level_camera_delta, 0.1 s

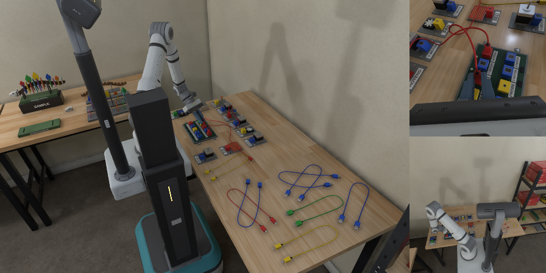R -78 855 1300, 50 70 -51, -71 0 -70, 12. Base. Camera 910, -4 60 80, 100 7 0

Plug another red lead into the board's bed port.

R500504500500500501488 B500500500
